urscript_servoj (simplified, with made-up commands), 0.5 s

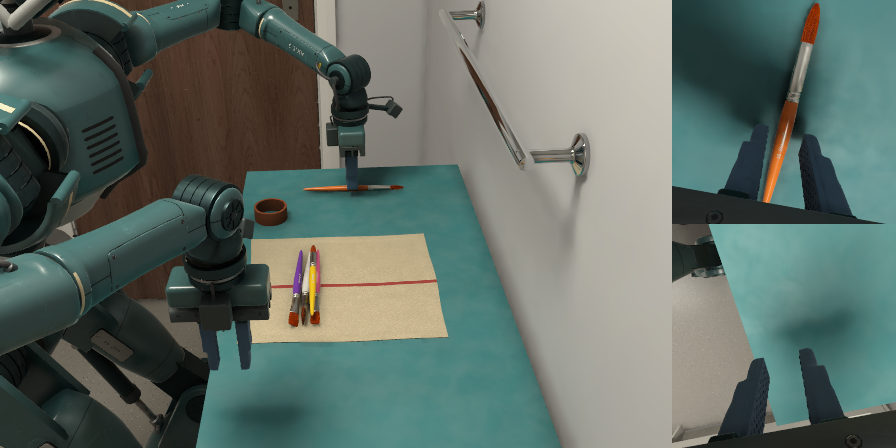R joints 112 76 -116 137 -90 82 -30, 306 -276 93, 1 1 -100, 100 0 1, 26. L joints 96 58 -112 100 -90 73 44, 461 307 28, 1 1 -100, 4 -100 -1, 27. Torso joints 337. Base. Camera 451 -951 679, -2 86 -51, 100 0 -3
right: servoj([1.9580, 1.3321, -2.0317, 2.3976, -1.5721, 1.4339, -0.5287])
right: rq_move(194)
left: servoj([1.6741, 1.0053, -1.9495, 1.7390, -1.5732, 1.2737, 0.7669])
left: rq_move(192)
set_torso([0.337])
set_base([0.000, 0.000, 0.0000])

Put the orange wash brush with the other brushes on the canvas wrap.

right: servoj([1.9586, 1.3322, -2.0311, 2.3976, -1.5705, 1.4346, -0.5289])
left: servoj([1.6450, 0.9951, -1.9564, 1.7252, -1.5900, 1.2435, 0.7678])
